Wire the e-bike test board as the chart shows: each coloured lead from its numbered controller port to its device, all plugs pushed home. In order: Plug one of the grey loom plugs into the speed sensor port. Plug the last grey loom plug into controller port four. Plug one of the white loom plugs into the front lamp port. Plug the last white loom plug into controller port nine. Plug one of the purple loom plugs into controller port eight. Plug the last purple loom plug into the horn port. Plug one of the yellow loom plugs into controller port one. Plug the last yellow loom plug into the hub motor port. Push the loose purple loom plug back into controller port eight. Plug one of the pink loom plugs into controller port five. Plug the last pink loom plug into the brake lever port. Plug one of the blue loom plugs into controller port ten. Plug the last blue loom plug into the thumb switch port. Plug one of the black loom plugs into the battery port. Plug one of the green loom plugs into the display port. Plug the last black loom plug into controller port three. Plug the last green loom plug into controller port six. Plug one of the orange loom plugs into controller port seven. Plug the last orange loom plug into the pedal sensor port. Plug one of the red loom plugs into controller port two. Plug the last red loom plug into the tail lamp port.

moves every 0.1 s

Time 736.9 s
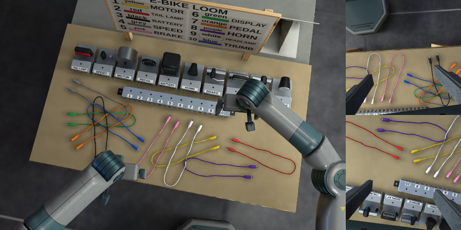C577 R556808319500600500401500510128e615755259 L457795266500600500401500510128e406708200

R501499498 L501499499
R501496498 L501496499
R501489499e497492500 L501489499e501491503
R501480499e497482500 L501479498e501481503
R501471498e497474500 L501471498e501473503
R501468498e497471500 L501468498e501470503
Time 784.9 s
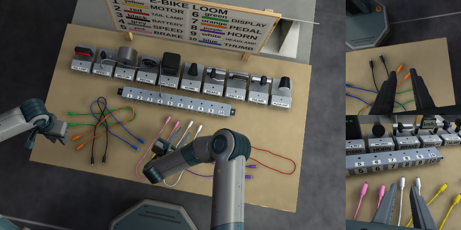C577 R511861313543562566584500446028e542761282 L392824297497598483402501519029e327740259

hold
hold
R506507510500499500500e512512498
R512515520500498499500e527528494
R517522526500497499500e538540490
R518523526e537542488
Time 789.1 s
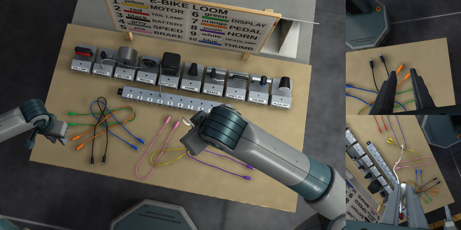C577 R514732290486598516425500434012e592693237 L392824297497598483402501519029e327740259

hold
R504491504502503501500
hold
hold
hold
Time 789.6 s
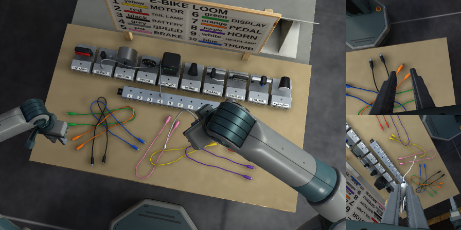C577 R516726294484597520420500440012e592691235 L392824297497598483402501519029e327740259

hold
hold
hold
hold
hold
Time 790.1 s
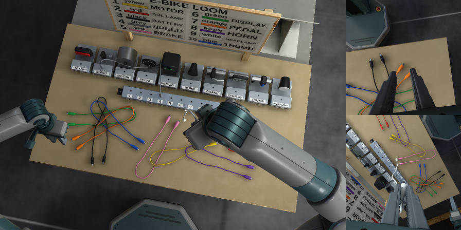C577 R516726294484597520420500440012e592691235 L392824297497598483402501519029e327740259

hold
hold
R503524499501502501500
R505549501502505501500e520521501
R509573502503508502500e528531501
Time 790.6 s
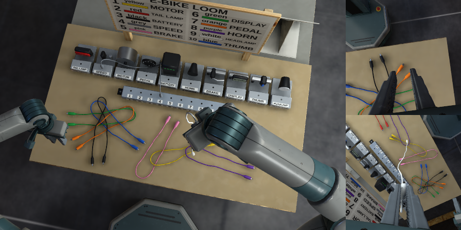C577 R516735294485596522418500442012e594694235 L392824297498598483402501519029e327740259

R512583504504509503500e530535501
R518585506505510503500e532540500
R525584510505511503500e532543499
R537577516505512503500e534545494
R548570523506513503500e535546490
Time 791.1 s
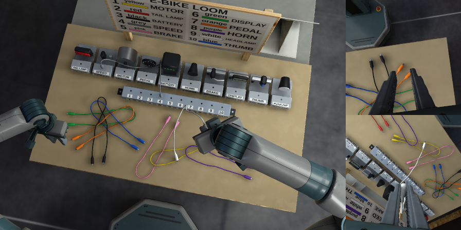C577 R526768299485594530411500455012e607709235 L392824297497598483402501519029e327740259

R559561529506514503500e535544484
R566554532507514503500
R570550535507515502500
R571548536507515502500
R571548536508516501500
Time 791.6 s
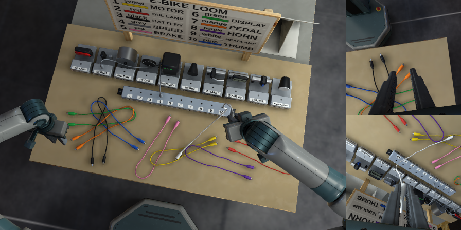C577 R552790314488591540403499474012e620727228 L392824297497598483402501519029e327740259

R572548535508516501500e518536485
R571549534508516500500e515533487
R571551534508515500500e511531491
R570552533508515500500
R570553533508515500500
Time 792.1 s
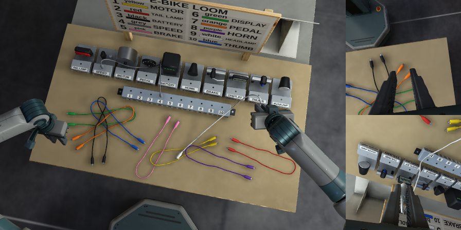C577 R580811328497586551400499495012e626740222 L392824297497598483402501519029e327740259

R570553532507514499500
R569554532507513499500
R568555532507512499500e497530511
R565556532506512499500e493529517
R555558530506511498500e489531522 Le501500502
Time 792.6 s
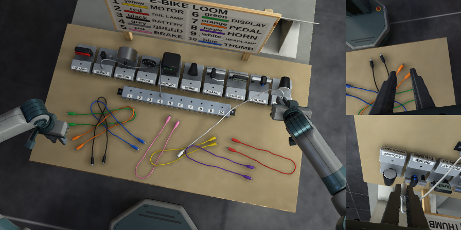C577 R607834341506582557401499512012e627753224 L392824297497598483402501519029e327740259

R543560527505509498500e486535526
R526558520e486534523
R514552512e487530519
R505540506e489524516
R501528502
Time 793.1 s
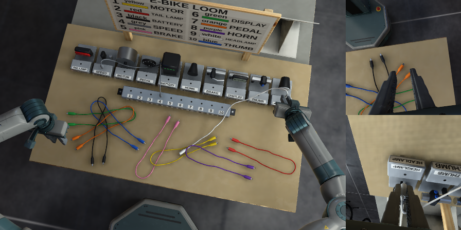C577 R616856348511580559402500518012e622765231 L392824297497598483402501519029e327741258

R500517500
hold
hold
hold
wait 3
R498498500
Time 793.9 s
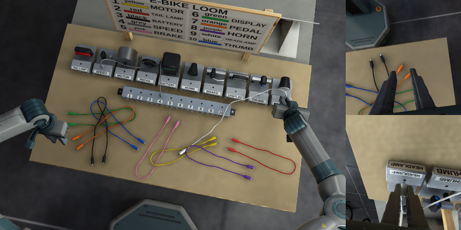C577 R616859348511580560402500518012e621768232 L392824297497598483402501519029e327741259

hold
hold
R499498499
hold
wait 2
R501501499
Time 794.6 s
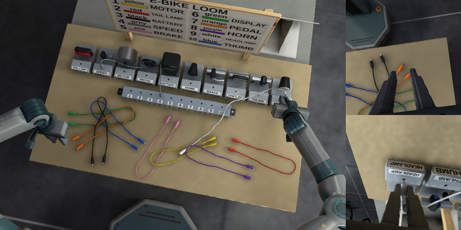C577 R615859349511579560402500518012e621768233 L392824297497598483402501519029e327741259

R501503500
R501507500
R500510499
R500514498
R500517498
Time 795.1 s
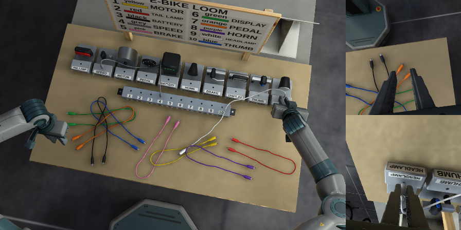C577 R616862349511579560402500518012e621769233 L392824297497598483402501519029e327741259

R500516498
R500513498
R500504498
R500497498
R500496498
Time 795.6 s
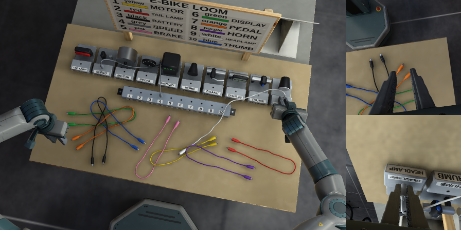C577 R616863349511579561402500518012e621771233 L392824297497598483402501519029e327741259

hold
hold
hold
R500496498500500500516
hold
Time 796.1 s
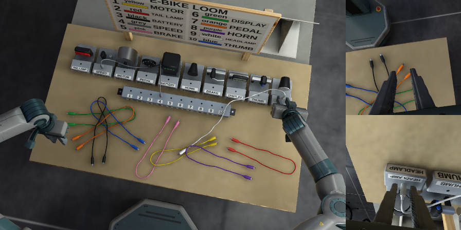C577 R616863349511580560402500518026e621770233 L392824297497598483402501519029e327741258

hold
hold
R499492494
R497478485e509486488
R493461474500501500500e516477477
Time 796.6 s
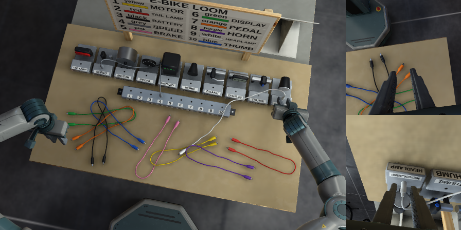C577 R615859346511580559402500518028e622768231 L392824297497598483402501519029e327741259

R488449464499502500500e519472471
R478447459496505501500e516472473
R465452457493508502500e510474483
R450465460490512503500e500479502
R439481466487515504500e489485521
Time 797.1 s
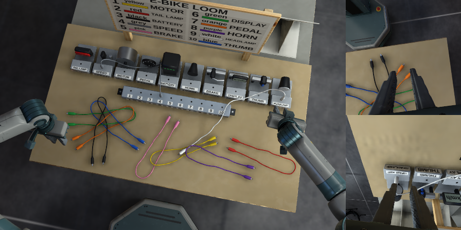C577 R603841331515584552404500528028e628758222 L392824297497598483402501519029e327740259

R430495471485517505500e479490538 Le502498502
R426505475484519506500e471494550
R424509477484520507500e465497555
R423511477484521509500e463502554
R422512477484521510500e461504551 Le501502502
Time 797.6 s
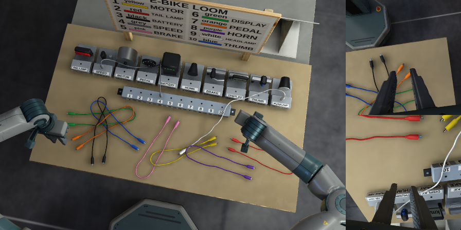C577 R577842322518593532414499550028e618755238 L392824297497598483402501519029e327740259

R421512477484521511500e461508548
R421513477485521511500e460511544
R421513478487520512500e463514538
R425517478488519511500 Le502498502
R430523480490517511500
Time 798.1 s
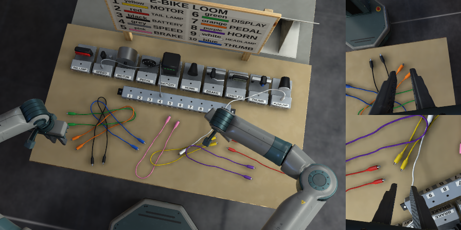C577 R542849312508599507433500575028e603759255 L392824297497598483402501519029e327741258

R443530483492513509500
R462538488495510507500
R480534493497506505500
R492522496
hold
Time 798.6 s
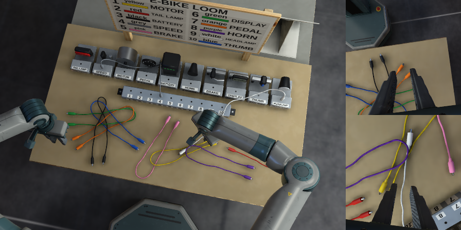C577 R530861309500600499442501582028e595769261 L392824297497598483402501519029e327740259

hold
hold
hold
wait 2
R502500499
hold
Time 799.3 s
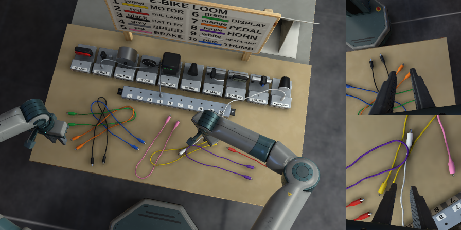C577 R530861309500600500442500582028e595769260 L392824297497598483402501519029e327740259

hold
hold
R501515499500503500490
R501531499500505500500
R501538498500505500500
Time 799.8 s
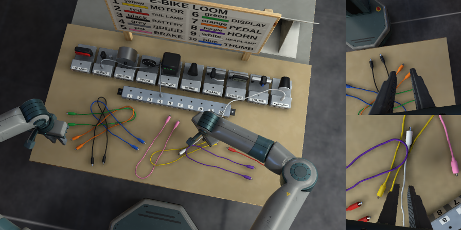C577 R530867309500600499445501584018e595772260 L392824297497598483402501519029e327740259

R501533498
R501520499
hold
hold
hold
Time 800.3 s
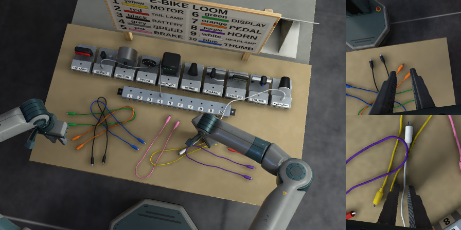C577 R530874309500600500447500585018e594777260 L392824297497598483402501519029e327740258

hold
R501500499500500500482
hold
hold
hold
R502496503501502500500
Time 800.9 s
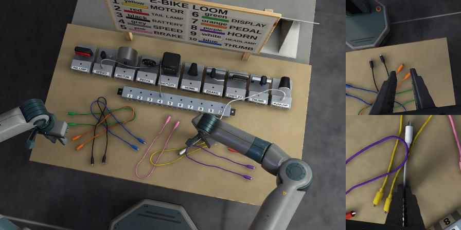C577 R530874309500600500447500585003e593777260 L392824297497598483402501519029e327740259

R505490510501506500500e498493503
R510486520500511500500e496490505
R514487528500515500500
R515492532500517500500
R514496531501515500500
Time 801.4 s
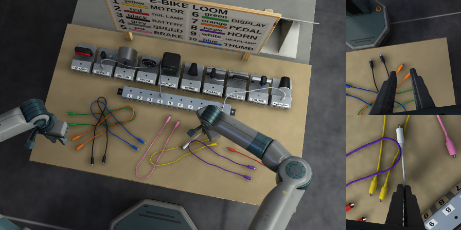C577 R534870317500600499460501591003e592775262 L392824297497598483402501519029e327740259

R511498524501511500517
hold
R504499505
hold
R501491500500500500508
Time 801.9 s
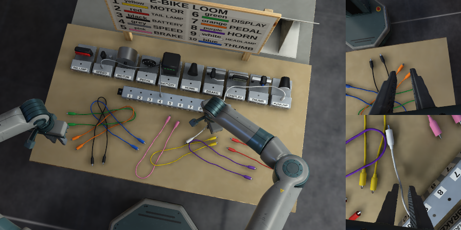C577 R536870323500600500468500595020e590775263 L392824297497598483402501519029e327740258

R501477500
R500471500
R501478499
hold
hold
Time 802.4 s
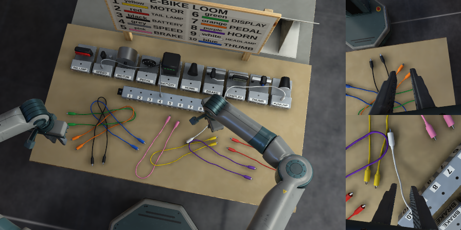C577 R536863323500600500468500595028e591772263 L392824297497598483402501519029e327740258

hold
hold
R489495487501489500500
R478492476501477500500e500492501
R470493468501471500500
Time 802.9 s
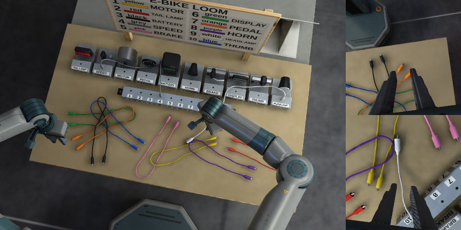C577 R532861319500600501455500590028e592771263 L392824297497598483402501519029e327740258

R471497469500473500500
R479500477499482500500
R489501487
hold
hold
